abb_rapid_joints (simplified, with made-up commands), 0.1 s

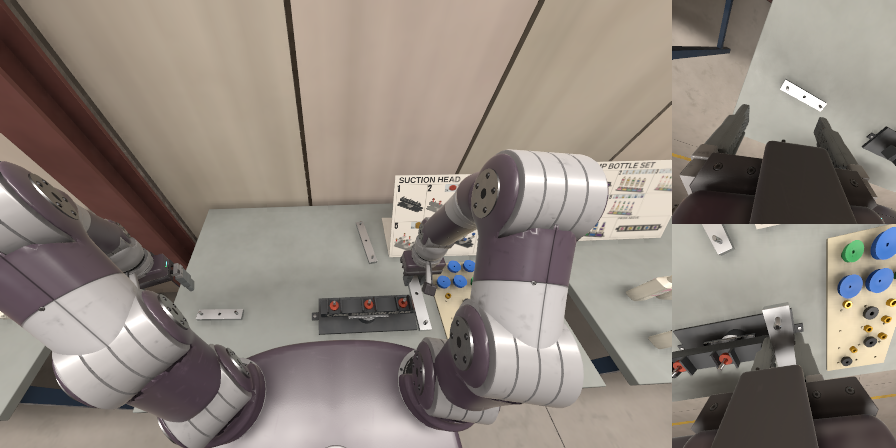R joints 10 3 32 123 -3 22 -8, 319 -238 145, 0 -2 -100, 0 -100 2, 29. L joints 44 17 8 121 0 34 -27, 297 413 189, -1 -1 -100, 30 -96 1, 94. Torso joints 765. Base. Camera 17 -3 785, 63 -3 -78, -5 -100 0
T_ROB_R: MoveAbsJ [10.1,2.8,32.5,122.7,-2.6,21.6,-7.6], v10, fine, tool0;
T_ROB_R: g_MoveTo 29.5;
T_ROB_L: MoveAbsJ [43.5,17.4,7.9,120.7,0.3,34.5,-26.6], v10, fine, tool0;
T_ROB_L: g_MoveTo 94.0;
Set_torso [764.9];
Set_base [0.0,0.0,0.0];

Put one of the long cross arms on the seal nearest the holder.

T_ROB_R: MoveAbsJ [5.1,1.9,32.5,123.9,-1.0,21.8,-4.3], v200, fine, tool0;
T_ROB_R: g_MoveTo 20.2;
Set_base [-0.1,0.0,0.0];
